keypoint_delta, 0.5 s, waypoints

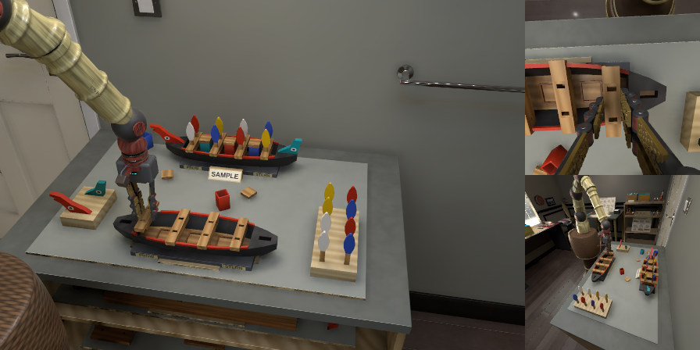R -327 845 983, -1 100 -1, -98 0 18, 25. Base. Camera 966, -1 59 81, 100 1 0

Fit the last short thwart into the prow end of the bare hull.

R500504499490501500508501497 B500500500
